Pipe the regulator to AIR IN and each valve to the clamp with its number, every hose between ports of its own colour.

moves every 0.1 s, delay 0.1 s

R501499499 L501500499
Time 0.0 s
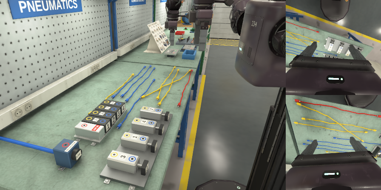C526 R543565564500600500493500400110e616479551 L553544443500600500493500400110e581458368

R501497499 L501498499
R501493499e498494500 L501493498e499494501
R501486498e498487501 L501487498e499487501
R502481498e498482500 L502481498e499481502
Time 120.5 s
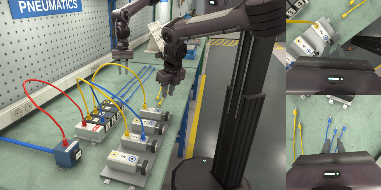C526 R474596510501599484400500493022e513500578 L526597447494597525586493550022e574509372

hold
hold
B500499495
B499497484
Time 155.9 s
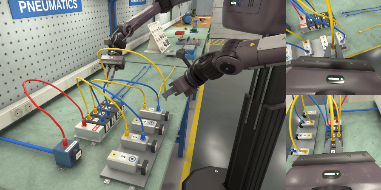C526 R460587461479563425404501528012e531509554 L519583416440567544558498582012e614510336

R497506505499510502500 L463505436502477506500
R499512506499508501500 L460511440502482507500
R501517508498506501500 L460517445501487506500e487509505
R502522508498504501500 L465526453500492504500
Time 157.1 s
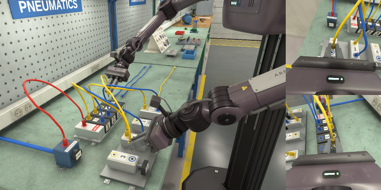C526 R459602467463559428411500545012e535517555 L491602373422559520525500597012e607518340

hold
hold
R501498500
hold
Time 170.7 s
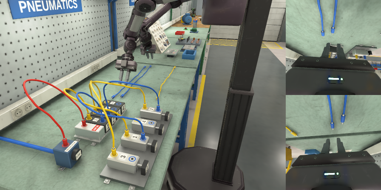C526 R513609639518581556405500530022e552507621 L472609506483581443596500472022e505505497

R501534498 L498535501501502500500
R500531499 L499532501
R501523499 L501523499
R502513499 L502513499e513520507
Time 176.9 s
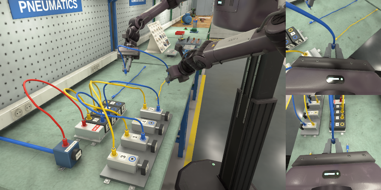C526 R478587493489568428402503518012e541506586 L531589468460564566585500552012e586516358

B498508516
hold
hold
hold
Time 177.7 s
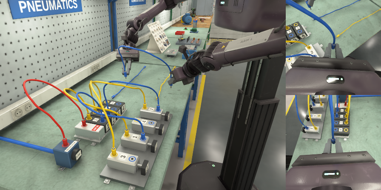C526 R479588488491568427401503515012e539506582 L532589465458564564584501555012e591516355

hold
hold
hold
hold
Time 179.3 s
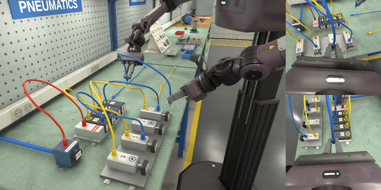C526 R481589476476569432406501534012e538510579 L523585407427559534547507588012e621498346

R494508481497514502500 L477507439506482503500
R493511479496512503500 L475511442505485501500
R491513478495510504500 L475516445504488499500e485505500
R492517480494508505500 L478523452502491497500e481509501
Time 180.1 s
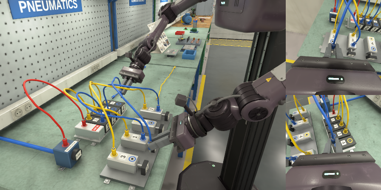C526 R475602461455559433417499555012e537525568 L506601369420558516520500598012e613504347

L502502501500499500500
hold
hold
R501499501499500500500
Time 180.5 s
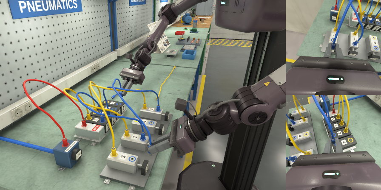C526 R475602461455559433417499555012e537525568 L506602369420558516519500598012e612505347

hold
L500498501
L499498502
L499498502
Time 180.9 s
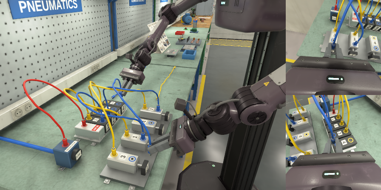C526 R475602461455559433417500555012e537525568 L506602369420558516519500598012e612505347

hold
L500499501
hold
hold
R498500498 L498499502
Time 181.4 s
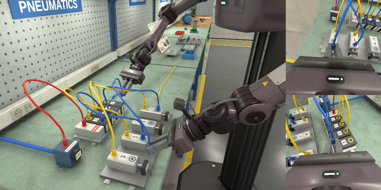C526 R475602461455559433417500555012e537525568 L505602369420558516519500598012e612505347

R496500494 L493500503
R492501488 L486501504
R489503483 L480503506
R487506481 L478506506
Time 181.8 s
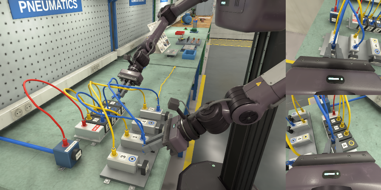C526 R472603455455559433417500555012e535527562 L500603370420558516519500598012e607508348

R488508482 L479507506499500500500
R492508488 L485508505
R497508495 L493507503
R500507499 L500507502500500500500
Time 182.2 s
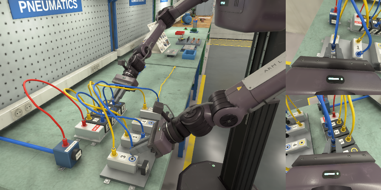C526 R468607449455559433417500555012e533530555 L492607372421559515519500598012e601512351

R501507501 L502506502
R502508502 L502507501500500499500
R502508503501500499500 L502508500
R501507503 L502507501499500498500
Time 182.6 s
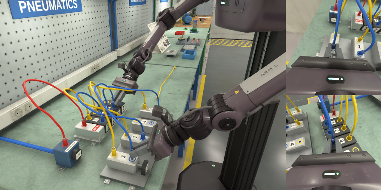C526 R468610449455558432417500555012e533531553 L492609372420558516519500598012e600514352

hold
R501506503
hold
L503506501
R502508503502500499500 L503509500
R502511504503500499500 L504511500500500497500
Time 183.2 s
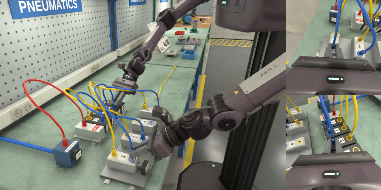C526 R468610449455558432417500555012e533531552 L492610372421559515519501598012e600514352

R502514505 L504513500
R502518506504501498500 L505517500499500496500
R503522507505501497500 L506521500498500494500
R503526508506501496500 L507525500
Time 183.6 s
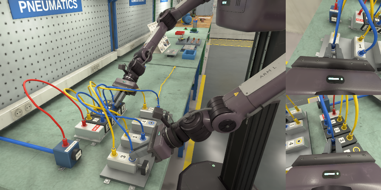C526 R468611449454558433417499556012e533532551 L492610372420558515519501598012e598515353

R503526509 L507525500499500493500
hold
hold
R503522509507500496500
hold
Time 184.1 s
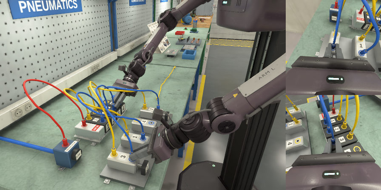C526 R468612449454558433417499556012e533532550 L492612372420558515519501598012e598516353

hold
R502515506504500498500 L505514500499500496500
R501507503502500499500 L503506501499500498500
R501502502501500499500 L501501501499500499500
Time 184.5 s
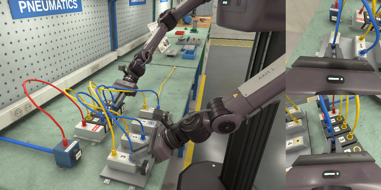C526 R468612449454558432417499556012e533532551 L492612372420558515518501598012e599516353

R500498501500500500500 L500498501500500500500
R500497500 L500497501
hold
hold
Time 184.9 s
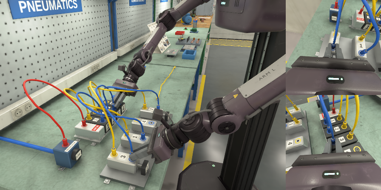C526 R468612449455559433417500556012e533532552 L492612372420559515519500598012e600515352

R500497500499500501510 L500497502500500501510
hold
hold
hold
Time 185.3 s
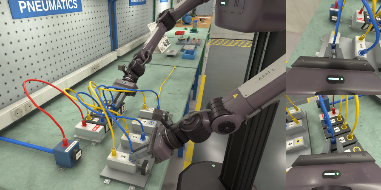C526 R467611449455558432417500556022e533532552 L492611372420558515519500598016e600515352

R502500502
hold
R504497505501500500500 L506498500
R508493512501499499500 L514493499499500499500
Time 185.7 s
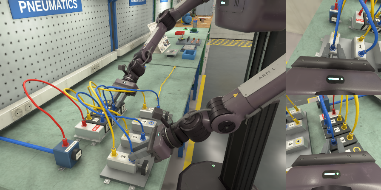C526 R468611449455558433417499555022e533532553 L493610372420558515519500598022e600515352

R513486525504498498500 L527485504498502496500
R519478539508495497500 L540475513496505493500
R522476549513491495500 L547471526493510489500
R521480555518487493500 L548474541490514484500
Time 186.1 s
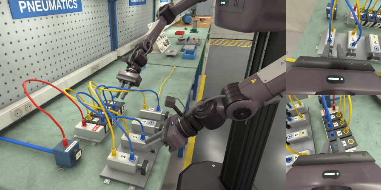C526 R475603465463568437413497549022e534521568 L508601377428567517526504596022e612503347

R517485557521485492500 L545479551489518481500
R514489558523483491500 L542484556488521479500e491488498
R514491559522482491500 L539488558488523479500
R514493561521482492500 L537490559488524480500
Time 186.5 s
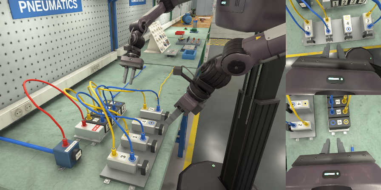C526 R482597490485589456403495524022e534507576 L527594401457588521556508583022e611498346

R514496561520483493500 L533494560488525481500
R514498559518485494500 L526498558489524482500
R511500549514488495500 L518501549492520485500e431509529
R508502535510492497500 L510502536495515490500e448504527
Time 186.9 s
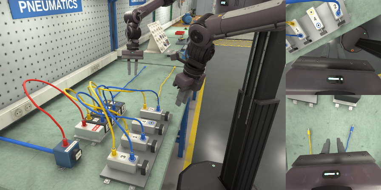C526 R487597514500598479400500502022e534500579 L538592425487598517581501558022e584502353

R505501519506495499500 L505501520497509494500e469503519
R503500507 L503500507
hold
hold
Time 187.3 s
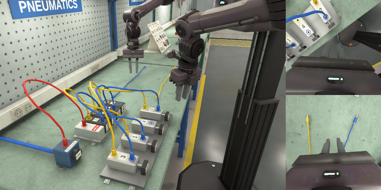C526 R487597520501599484400501497022e534499580 L539593431494599515586498551022e576503358

R502499499
hold
hold
hold
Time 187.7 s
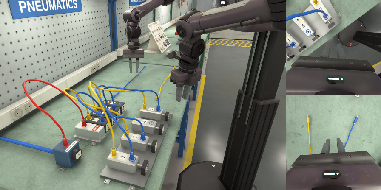C526 R487597520501599484400501497022e534499579 L538593431494599515586497552022e576503358

R501499499
R500500500 L502500499
hold
L502500499
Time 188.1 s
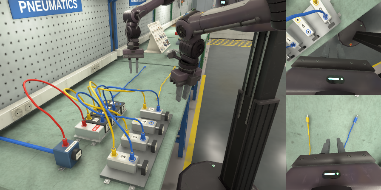C526 R487597520501599484400501497022e534500579 L539593430494599515586497552022e576503358

hold
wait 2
B498497494
B493493482
B488487469
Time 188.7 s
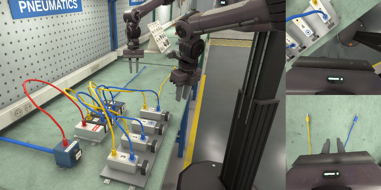C526 R489597523501599485400501500022e538500583 L538593433494599515587497550022e575503360

B483482457
R502499505 B479478447
L502499504 B475476438
B472473432
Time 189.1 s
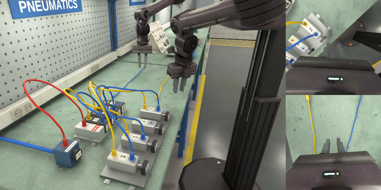C526 R504597555499599484401501515022e562499605 L539593458497599516594497535022e563503380

B470472429
B470472427
B471472427
B472473431
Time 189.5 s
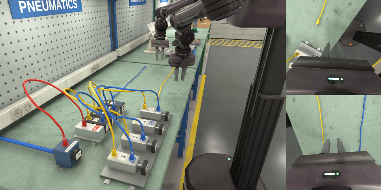C526 R535597594495599485407501537022e602500630 L547593492500599516599498513022e553503410

B474475437
B478479445
B482483455
B487487466
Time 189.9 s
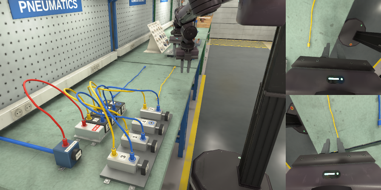C526 R564597619492599486415501553022e636500642 L559593516503599515600498496022e550503433

B492491479
B497496492
hold
hold
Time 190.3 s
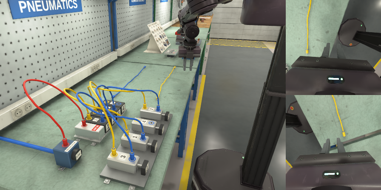C526 R571597623492599486417501556022e643500644 L561593520504599515600497492022e550503439

hold
hold
hold
R501500503503499497500 L496501496496501501500
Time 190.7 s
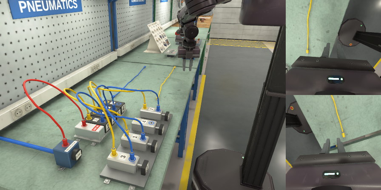C526 R571597623492599486417501556022e644500644 L561593520504599516600497492022e550503439

R499502506507498492500 L486504491491502501500
R495505509514496487500 L473509485484504501500e488491532
R491508510520494483500e438500476 L460512478478506502500e484480548
R487509507525491483500e428494465 L448514472474506504500e486472561
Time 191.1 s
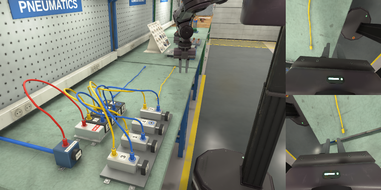C526 R569600627510599506414506551022e627500638 L550597514502600492599497487022e545498452

R484508505529489487500e428492454 L441515468472505506500e491475571
R485508509529489491500e440499451 L443515470471505508500e502495573
R489509512525491494500e456510454 L453515475472504508500e512513572
R494512509517494496500 L471516485480503506500e515521559
